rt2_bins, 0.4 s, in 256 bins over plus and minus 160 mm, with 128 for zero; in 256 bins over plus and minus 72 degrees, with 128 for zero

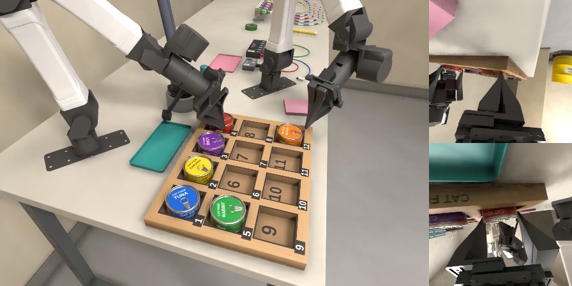R 176 23 40, 39 67 -63, -87 49 -2, 65. L 316 204 36, 12 -79 -60, 99 15 0, 0. Camera 664 -295 447, -65 40 -64, 53 85 -1

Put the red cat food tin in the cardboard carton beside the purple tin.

0 128 128 128 128 128 128 0 128 128 128 128 128 128 255
